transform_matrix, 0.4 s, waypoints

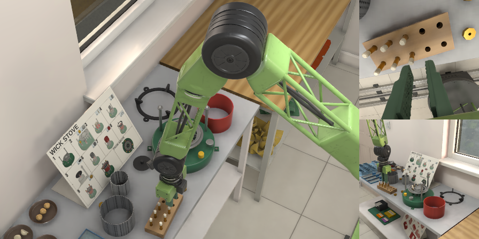R 702 197 73, 0 -1 -100, 6 -100 1, 20. Base. Camera 247 925 1445, 33 -57 -75, -86 -51 0
matrix: 0.998 0.061 -0.001 0.702 0.061 -0.998 -0.005 0.197 -0.001 0.005 -1.000 0.073; gripper: 0.020
base: 0.000 0.000 0.000

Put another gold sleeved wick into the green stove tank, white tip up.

matrix: 1.000 0.012 0.006 0.704 0.012 -1.000 -0.002 0.210 0.006 0.002 -1.000 0.061
